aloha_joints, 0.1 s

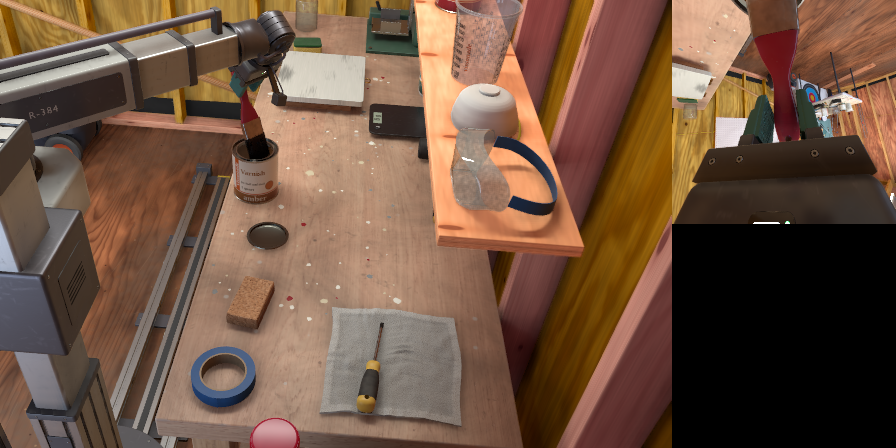R joints 46 92 79 33 -93 -95, 508 -337 274, 35 41 -84, -77 64 0, 30. Torso joints 837. Camera -777 -575 957, 77 1 -64, 6 -100 6
[0.809, 0.092, 0.079, 0.571, -1.629, -1.667, 0.32, 0.837]

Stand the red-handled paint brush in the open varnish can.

[0.815, 0.092, 0.079, 0.589, -1.635, -1.670, 0.26, 0.809]
